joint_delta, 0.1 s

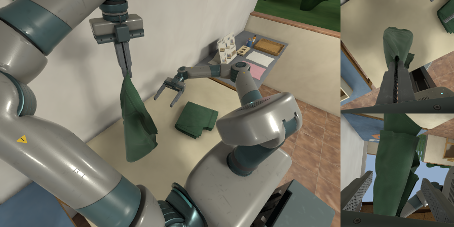R joints 90 51 -105 89 -6 71 78, 552 -139 336, -36 92 -18, -93 -37 0, 98. L joints 137 22 -91 84 135 -110 61, 479 82 648, -4 1 -100, -16 -99 0, 3. Torso joints 765. Base. Camera 58 263 955, 48 -45 -75, -64 -77 5

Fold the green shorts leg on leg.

R514523496553495442521496 L506501488494503502538497
